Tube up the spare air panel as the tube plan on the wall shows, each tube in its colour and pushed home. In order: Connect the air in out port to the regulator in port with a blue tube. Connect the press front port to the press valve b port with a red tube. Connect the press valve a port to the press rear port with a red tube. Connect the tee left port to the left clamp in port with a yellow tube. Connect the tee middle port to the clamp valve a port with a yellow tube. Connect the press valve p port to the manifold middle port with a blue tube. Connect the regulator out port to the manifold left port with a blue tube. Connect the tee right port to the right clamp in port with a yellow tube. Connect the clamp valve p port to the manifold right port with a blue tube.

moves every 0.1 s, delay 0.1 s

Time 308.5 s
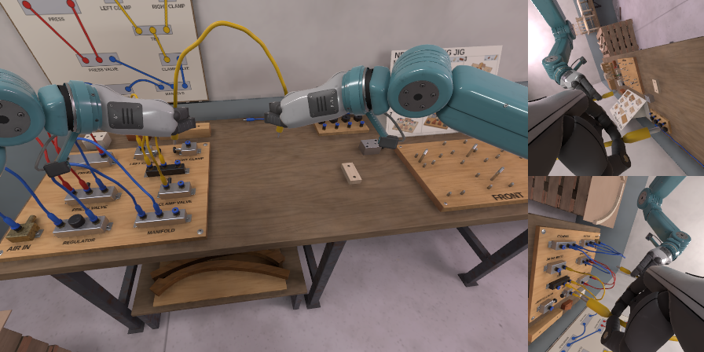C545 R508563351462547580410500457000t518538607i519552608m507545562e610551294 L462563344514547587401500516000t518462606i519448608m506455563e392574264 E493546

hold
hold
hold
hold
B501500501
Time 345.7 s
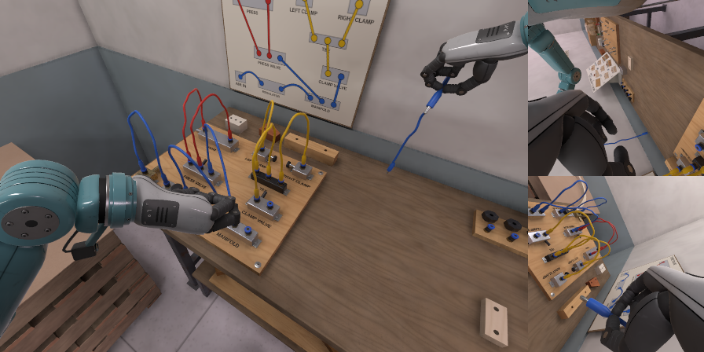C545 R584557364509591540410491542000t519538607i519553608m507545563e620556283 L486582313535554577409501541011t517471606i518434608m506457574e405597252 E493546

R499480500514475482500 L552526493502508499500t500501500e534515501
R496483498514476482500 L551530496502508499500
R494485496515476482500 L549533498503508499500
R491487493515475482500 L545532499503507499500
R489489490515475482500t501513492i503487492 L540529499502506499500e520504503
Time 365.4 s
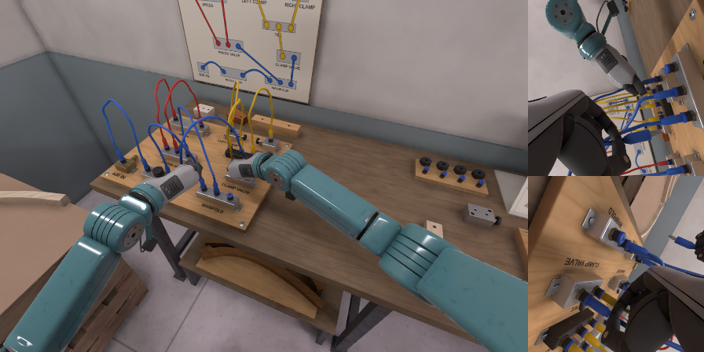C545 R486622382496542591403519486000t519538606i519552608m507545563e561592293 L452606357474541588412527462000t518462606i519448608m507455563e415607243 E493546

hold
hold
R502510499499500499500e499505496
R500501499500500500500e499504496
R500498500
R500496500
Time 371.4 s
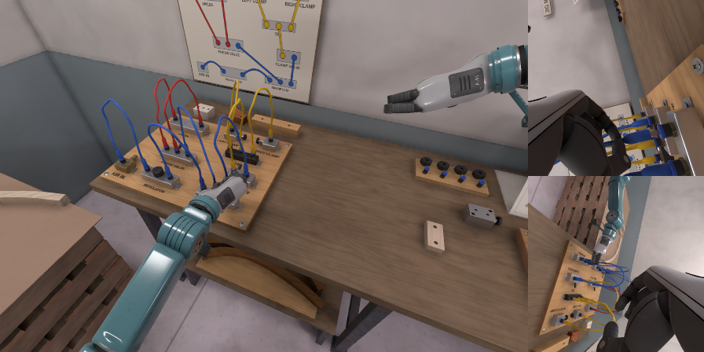C545 R564563357475564572406501466010t517529607i518565608m506544574e622564276 L477618360475541588411526463000t518462606i519448608m507455563e437611245 E493546

L499505500500499499500
L499508499500498498500
L500508499
L500508499
L499510500
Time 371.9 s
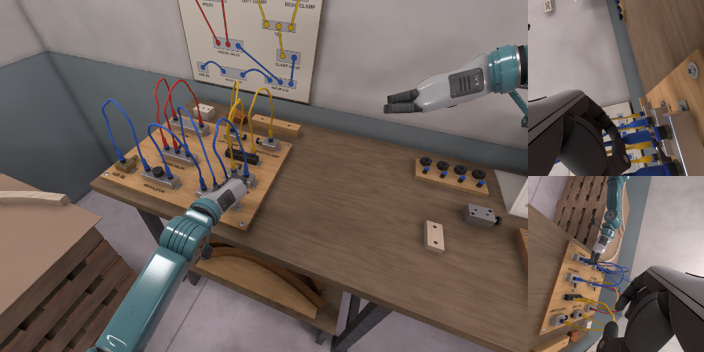C545 R564563357475564573406501466010t517529607i518565608m506544574e622564276 L477620360474540588412528461000t518462606i519448608m507455563e439612244 E493546

L498515499
L498520498
L498524498
L499521499
hold
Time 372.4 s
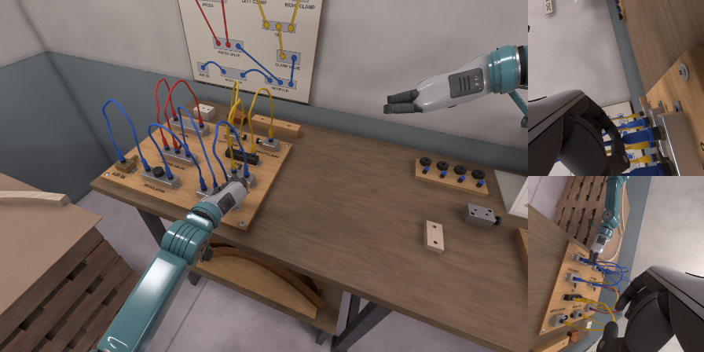C545 R564563357475564573406501466010t517529607i518565608m506544574e622564277 L477622360475539589412529462000t517461606i519448608m507455563e439612244 E493546

Lt504478484
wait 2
L499510499499500500500
L500501500500500500500
L500498500
L500497500
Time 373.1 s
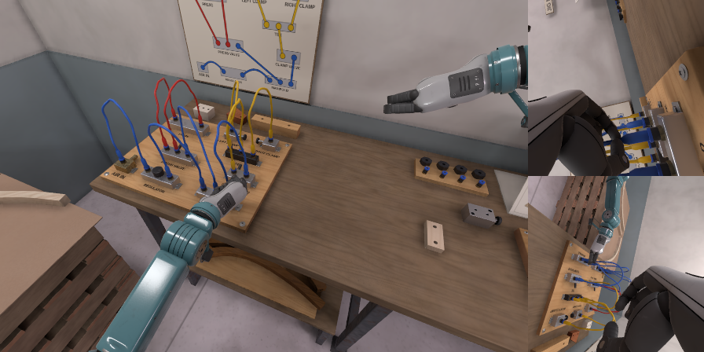C545 R564563357475564572406501466010t517529607i518565608m506544574e622564276 L477622360475539588412529462000t517461606i519448608m507455563e439612243 E493546

hold
Lt504480487i505520485m500499499
L500498500t503481488i504519486
Lt504479486i505521484
Lt504477484i505522481
Lm500500501
Lt503482488i504517486m500501503
Lt502495496i501503495m500502507
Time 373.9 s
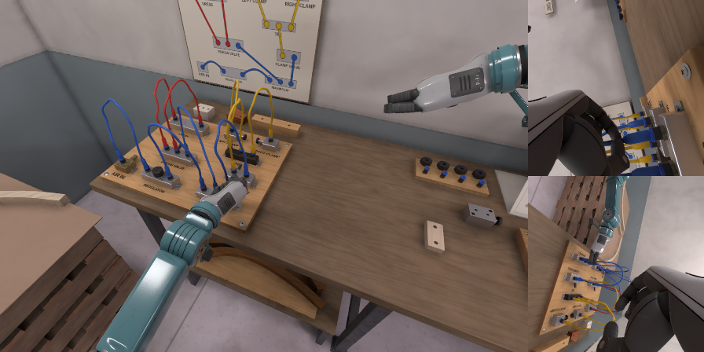C545 R564563357475564572406501466010t517529607i518565608m506544574e622564276 L477621360475539589412529462000t517462606i519449608m507454562e439612243 E493546

Lt501506501i499490499m500502510
Lt500510502i498487500m499501509
Lt501511503i498486500
Lt500506500i499493500
Lt500501499i500499500
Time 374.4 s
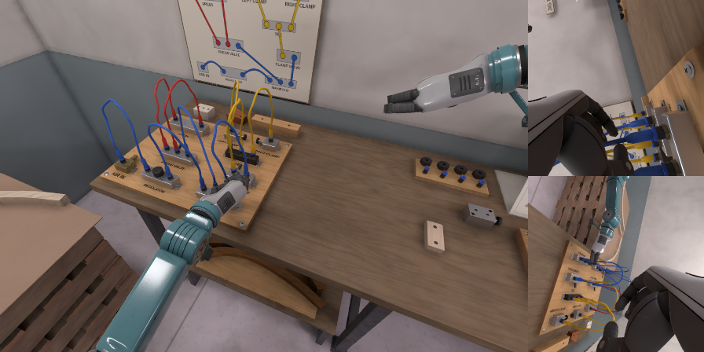C545 R564563357475564573406501466010t517529607i518565608m506544574e622564276 L477620360475539589412529462010t518471608i518435607m506457574e439612243 E493546

R500500500
L501500495
L503497490t500498500i500501500
L500491484t500495500i500505500
L495483480499499500500
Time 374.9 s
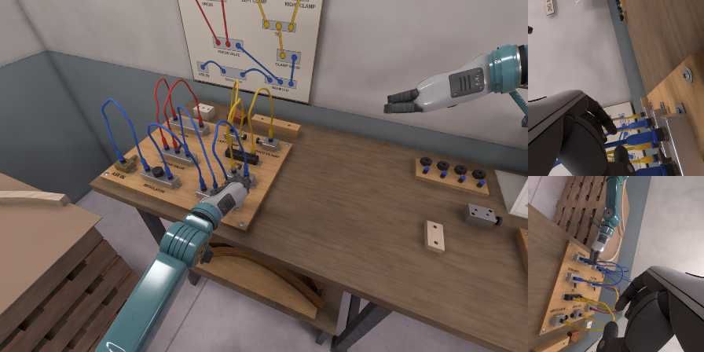C545 R564563357475564572406501466010t517529607i518565608m506544574e622564276 L477620357475539589412529462009t518470606i518435608m506457574e439613240 E493546

L483474479497499501500i500505500e487502487
L473466482494499502500i501504500e469497498
L464461486491500503500t500499500e455490512
L458459490489500504500t500498500i500502500
L455458492487502504500t500501499i500502499
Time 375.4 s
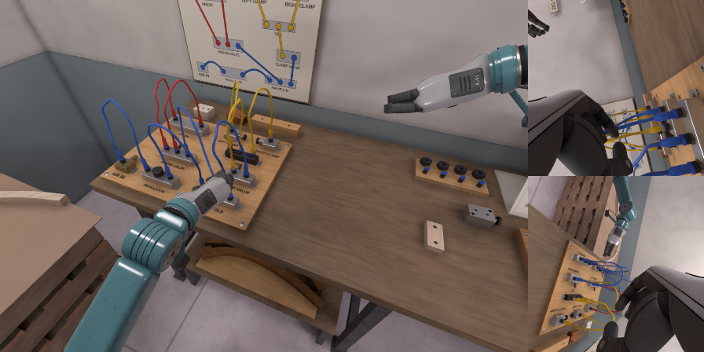C545 R564563357475564572406501466010t517529607i518565608m506544574e622564276 L465604347472547584412522459002t518466607i519441608m506457574e423610240 E493546

L454458492487503504500t501496497i501506497m500500498
L452460491488506504500t500499500i500501500m500499500
L450462491490508504500t500497499i500504499m500500499e450463513
L447464491492511503500t499500501i499497501m500500502e452461504
L446466490493514502500e455461497
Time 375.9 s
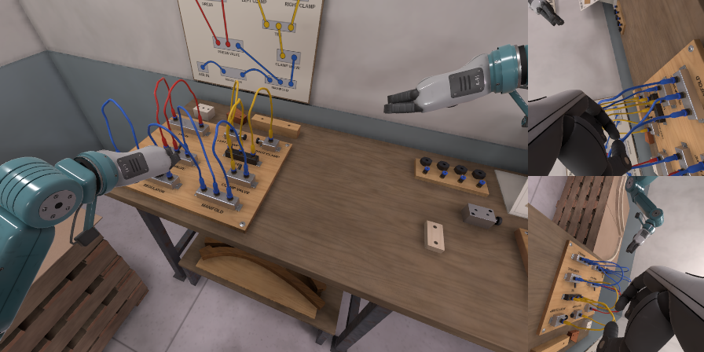C545 R564563357475564572406501466010t517529607i518565608m506544574e622564276 L440584342476561576407508465000t518463605i519445607m506457573e396593248 E493546

L445467490495516502500t500501501e460462493
L446467490497518503500e468465493
L451470490499518503500e477471496
L458474491500517502500
L469481494501513502500
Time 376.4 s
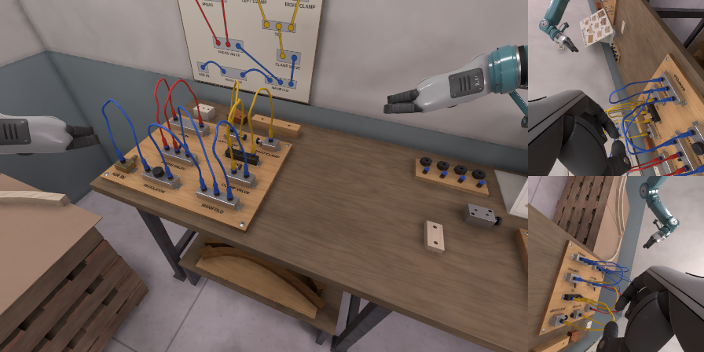C545 R564563357475564573406501466010t517529607i518565608m506544574e622564276 L416569336494565576400502491000t518464606i518442608m506457575e383579245 E493546

L480487496501509501500
L490494498500505501500
hold
hold
hold
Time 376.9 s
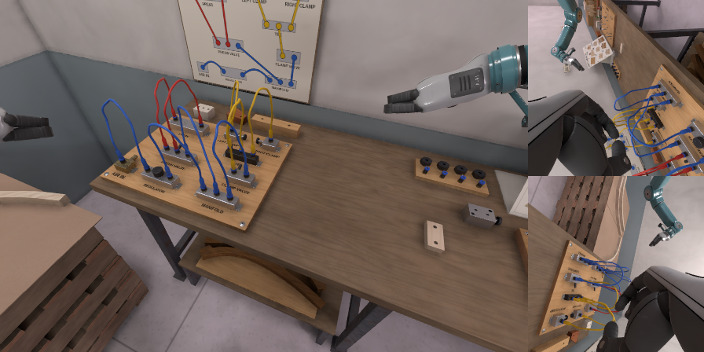C545 R564563357475564572406501466010t517529607i518565608m506544574e622564276 L407563334504564576400500506000t518464606i518442608m506457575e380573246 E493546

L500500500
hold
hold
hold
hold
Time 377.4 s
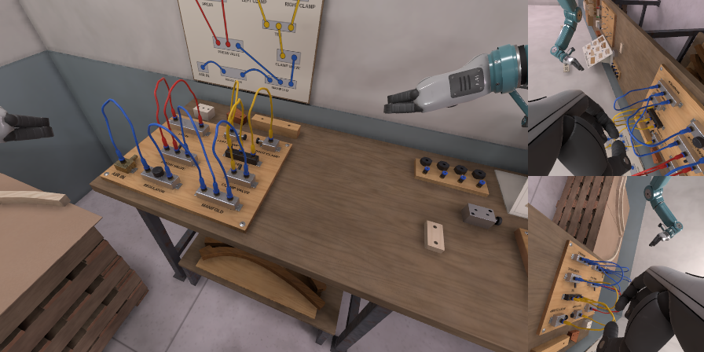C545 R564563357475564572406501466010t517529607i518565608m506544574e622564276 L407563334504564576400500506000t518464606i518442608m506457575e380573246 E493546

hold
hold
hold
hold
hold
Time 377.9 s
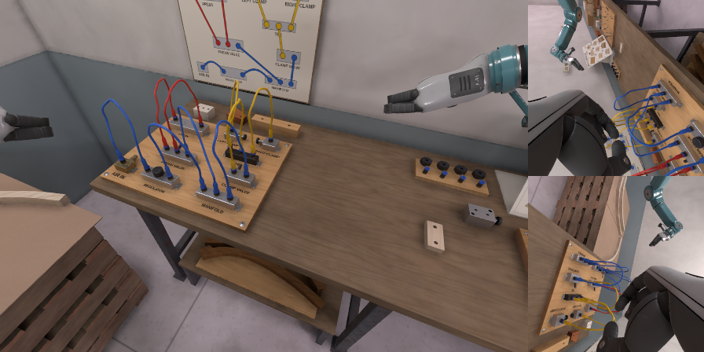C545 R564563357475564572406501466010t517529607i518565608m506544574e622564276 L407563334504564576400500506000t518464606i518442608m506457575e380573246 E493546

done
